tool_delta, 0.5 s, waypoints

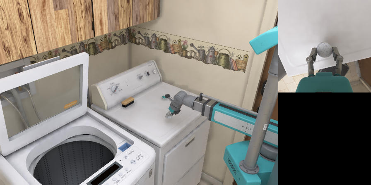R 213 954 1424, -25 90 35, 81 0 58, 40. Camera 1935, 1 48 88, 100 -1 0

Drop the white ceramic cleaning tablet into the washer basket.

R518500465500498500494
